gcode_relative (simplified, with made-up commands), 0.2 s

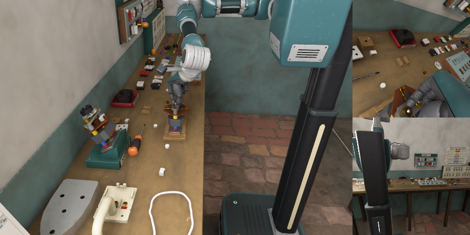R 430 84 934, 0 1 -100, 51 -86 0, 4, tips 15 34 124, 16 61 125, 6 44 67, -9 40 59, -21 40 53. Base. Camera 347 924 1375, 8 -86 -51, -100 -10 0

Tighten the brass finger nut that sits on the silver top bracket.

G91 G1 X-0.2 Y-0.8 Z0.3 A-0.3 B0.3 C-1.8 S5.5
M100 (thumb) -1.2 -2.5 0.0
M100 (index) -0.9 1.3 0.1
